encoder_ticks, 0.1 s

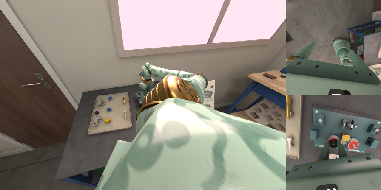R joints 127 125 -125 101 -143 105 160, 187 -625 99, 1 -1 -100, -51 -86 1, 25. L joints 134 52 -111 88 158 -127 79, 466 334 424, 1 0 -100, 0 -100 0, 110. Torso joints 404. Base. Head -74 42. Camera 67 -81 597, 20 -71 -67, -96 -27 0
3496,3475,625,3203,423,3237,3870,25,3570,2636,785,3050,3846,606,2950,110,404,0,0,2048,1200,2530

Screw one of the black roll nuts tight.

3520,3485,622,3206,395,3265,3943,0,3572,2635,785,3048,3849,604,2951,110,403,0,0,2048,1201,2530
